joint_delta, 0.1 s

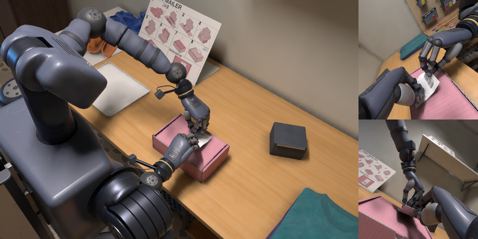R joints -1 20 -54 126 -68 -53 72, 446 -20 903, 81 14 -57, 57 4 82, 0, tips 15 42 123, 21 51 125, 4 55 124, -12 51 121, -27 50 109. L joints 102 26 -125 92 -35 31 122, 504 6 886, -7 -9 -99, -6 99 -8, 0, tips 13 -40 124, 22 -49 125, 4 -53 125, -12 -51 122, -27 -53 109. Torso joints 667. Base. Camera -92 -463 1752, 51 46 -73, 70 -71 4

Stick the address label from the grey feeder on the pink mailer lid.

R487504499480470510535501t501512495i499489495m500496498r500500500l500500500 L493488496502497483505500t501496499i501499500m500500499r500500500l500500500 B500500500
